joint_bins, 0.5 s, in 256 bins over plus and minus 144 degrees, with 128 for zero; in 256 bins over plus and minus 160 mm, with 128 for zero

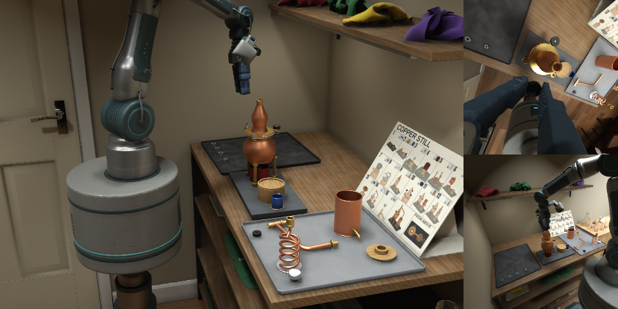R joints -30 12 106 -10 66 -154, 451 195 358, 3 -17 -98, 14 -97 18, 24. Torso joints 272. Base. Camera -52 -1567 825, 23 90 -36, 97 -26 -2

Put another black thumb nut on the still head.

126 134 132 127 118 130 43 128 128 128 128
